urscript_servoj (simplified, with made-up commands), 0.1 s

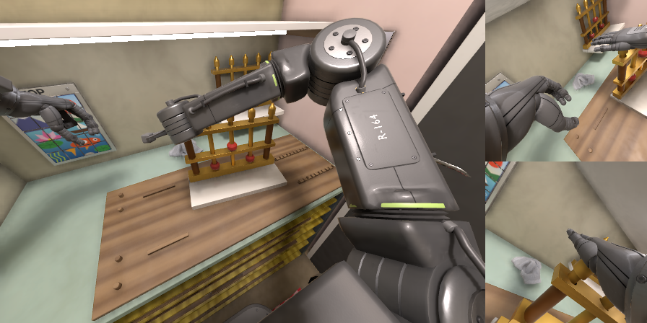R joints 126 24 -122 107 49 -70 106, 606 -79 222, 45 -8 -89, 88 -15 46, 25, tips 48 87 62, 22 121 82, 4 129 86, -15 122 82, -33 102 73. L joints 111 44 -90 84 105 -67 23, 581 139 284, -11 -24 -97, -90 43 0, 32, tips 13 -17 104, 19 -61 106, 5 -62 105, -8 -34 55, -18 -33 50. Torso joints 633. Base. Camera 124 -38 491, 66 -34 -67, -46 -89 0
right: servoj([2.1984, 0.4124, -2.1308, 1.8705, 0.8614, -1.2260, 1.8505])
right: rq_move(175)
right: set_thumb([0.048, 0.087, 0.062])
right: set_index([0.022, 0.121, 0.082])
right: set_middle([0.004, 0.129, 0.086])
right: set_ring([-0.015, 0.122, 0.082])
right: set_little([-0.033, 0.102, 0.073])
left: servoj([1.9458, 0.7602, -1.5676, 1.4728, 1.8372, -1.1612, 0.3963])
left: rq_move(154)
left: set_thumb([0.013, -0.017, 0.104])
left: set_index([0.019, -0.061, 0.106])
left: set_middle([0.005, -0.062, 0.105])
left: set_ring([-0.008, -0.034, 0.055])
left: set_little([-0.018, -0.033, 0.050])
set_torso([0.633])
set_base([0.000, 0.000, 0.0000])

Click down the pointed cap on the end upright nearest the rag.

right: servoj([2.1759, 0.4047, -2.1470, 1.8701, 0.8202, -1.2275, 1.8815])
right: rq_move(176)
right: set_thumb([0.046, 0.087, 0.062])
right: set_index([0.022, 0.120, 0.081])
right: set_little([-0.034, 0.104, 0.070])
left: servoj([1.9448, 0.7530, -1.5671, 1.4589, 1.8401, -1.1642, 0.3897])
left: rq_move(155)
left: set_thumb([0.013, -0.018, 0.104])
left: set_little([-0.017, -0.033, 0.050])
set_torso([0.632])
set_base([0.000, 0.000, -0.0001])
